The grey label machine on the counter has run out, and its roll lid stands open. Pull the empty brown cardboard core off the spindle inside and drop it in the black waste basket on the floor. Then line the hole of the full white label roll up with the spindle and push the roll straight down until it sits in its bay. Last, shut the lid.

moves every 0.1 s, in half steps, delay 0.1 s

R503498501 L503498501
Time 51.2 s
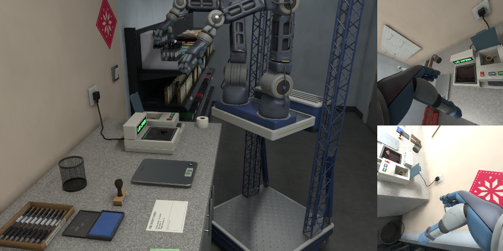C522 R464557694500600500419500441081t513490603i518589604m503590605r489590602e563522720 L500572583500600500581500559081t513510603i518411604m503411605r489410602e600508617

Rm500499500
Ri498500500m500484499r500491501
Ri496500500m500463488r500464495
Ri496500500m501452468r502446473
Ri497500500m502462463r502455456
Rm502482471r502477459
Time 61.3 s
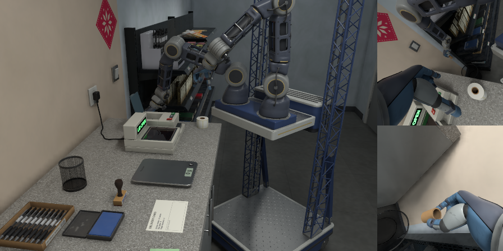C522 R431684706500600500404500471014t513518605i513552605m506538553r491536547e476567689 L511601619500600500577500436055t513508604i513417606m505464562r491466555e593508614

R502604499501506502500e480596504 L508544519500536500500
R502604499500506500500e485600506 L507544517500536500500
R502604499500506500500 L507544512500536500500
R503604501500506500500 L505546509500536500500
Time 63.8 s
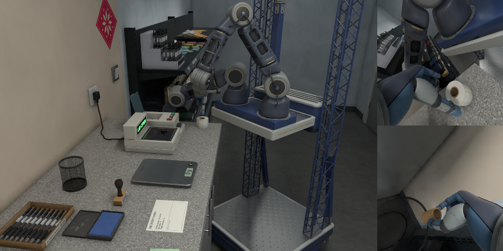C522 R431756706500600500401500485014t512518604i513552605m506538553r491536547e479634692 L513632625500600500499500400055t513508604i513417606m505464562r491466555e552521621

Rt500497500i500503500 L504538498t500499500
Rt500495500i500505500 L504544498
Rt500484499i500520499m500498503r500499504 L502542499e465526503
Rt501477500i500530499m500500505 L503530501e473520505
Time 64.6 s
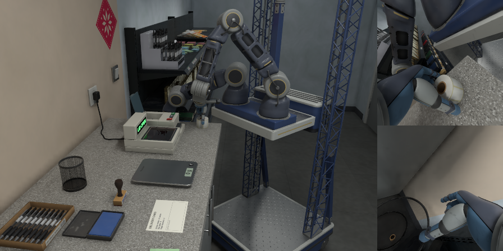C522 R431756706500600500401500485059t513491604i512588604m506537559r491534553e479634692 L513645625500600500498500400054t513506604i513416605m505464562r491466555e542528621

Rr500500502
hold
hold
hold
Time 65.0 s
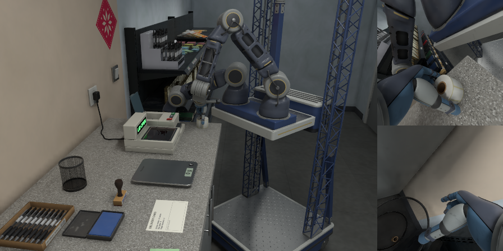C522 R431756706500600500401500485060t513490603i513589604m506536562r491534555e479634692 L513645625500600500498500400054t513506604i513416605m505464562r491466555e542528621

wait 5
Lt500491500i500508500
Lt500488500i500512500
Lt500488500i500511500
hold
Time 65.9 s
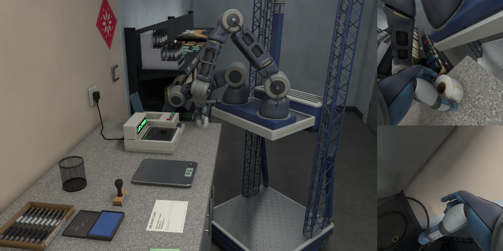C522 R431756706500600500401500485060t513490603i513589604m506536562r491534556e479634692 L513645625500600500498500400040t513497605i513425606m505464562r491466555e542528621

Li500503500
Lt500491500i500510500m500500498r500500498
Lt501484499i501516499m500500497
Lr500500497
L503496501t501482498i501518498m500500497
L503484501t501482498m500500497r500500498
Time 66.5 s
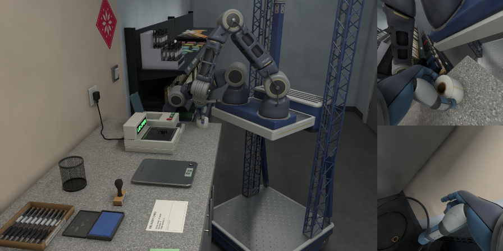C522 R431756706500600500401500485060t513490603i513589604m506536562r491534556e479634692 L513645625500600500498500400035t513494605i513428606m505464560r491466553e542528621

L499468498501498502500r500500498
L489448497501494502500m500500497r500500498
L477434492500488500500
L458426486500480500500m500500497r500499498
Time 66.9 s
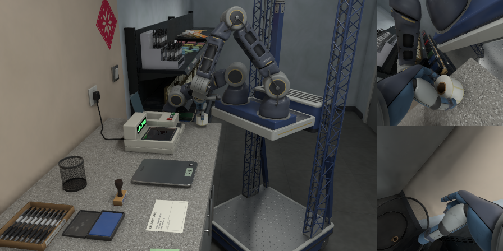C522 R431756706500600500401500485060t513490603i513589604m506536562r491534556e479634692 L512638624500600500500500400035t513493604i512428605m505464557r491466551e547524620

L442424481500474500500
L431426478500472500500e515492503
L423436476500470500500t500482498m500499499r500499498e498502505
L412452472501468502500e480512502
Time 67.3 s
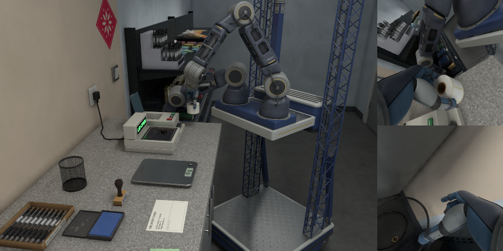C522 R431756706500600500401500485060t513490603i513589604m506536562r491534556e479634692 L499622620500600500518500402035t513493604i512428605m505464554r491465549e554520620

L407470471501466502500
L404486470500468500500
L403496468500470500500
L403500468501470502500
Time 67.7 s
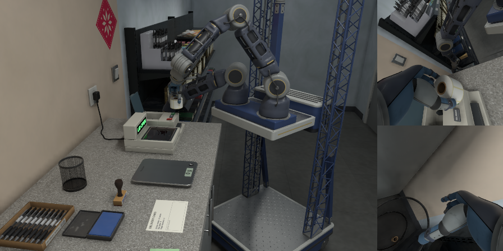C522 R431756706500600500401500485060t513490603i513589604m506536562r491534556e479634692 L481615615500600500539500408035t513493604i512428605m505463553r491464547e547525620

L410502471499472503500e449544498
L426502476499476503500e457540500
L445504482501480502500
L464510488
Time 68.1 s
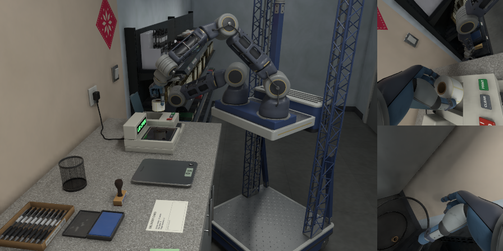C522 R431756706500600500401500485060t513490603i513589604m506536562r491534556e479634692 L458616608500600500560500420035t512493604i512428605m505463553r491464547e536534619

L479512495
L493506499
L500500500498500501500
hold
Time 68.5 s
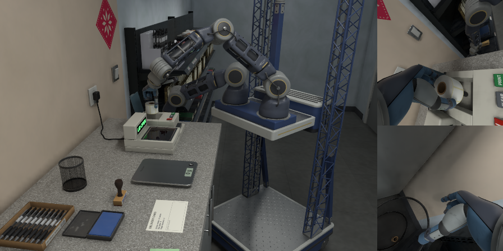C522 R431756706500600500401500485060t513490603i513589604m506536562r491534556e479634692 L452618606500600501564501423035t512493604i512428605m505463553r491464547e532538618

hold
hold
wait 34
L502510504
L501524506
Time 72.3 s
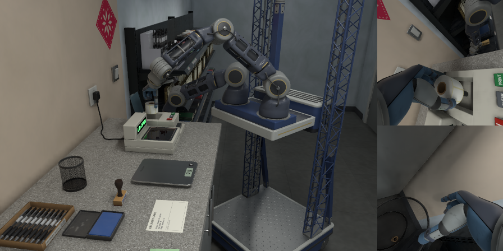C522 R431756706500600500401500485060t513490603i513589604m506536562r491534556e479634692 L452618606499600500564500423035t512493604i512428605m505463553r491464547e532538618

L502538504
L503546501
L503548501
L503544501
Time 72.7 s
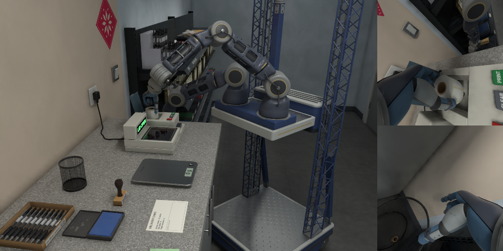C522 R431756706500600500401500485060t513490603i513589604m506536562r491534556e479634692 L452625607500600500564500423035t512493604i512428605m505463553r491464547e529541618

L503536501e483520502
L502526499
L503522501
L503518501
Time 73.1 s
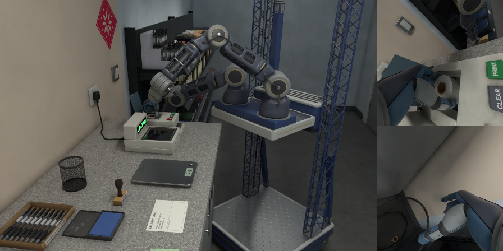C522 R431756706500600500401500485060t513490603i513589604m506536562r491534556e479634692 L452635607500600500564500423035t512493604i512428605m505463553r491464547e526545618

L503508501
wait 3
L504502498t501486499i501515499
Lt500495500i500506500
Lt500501500i500499500
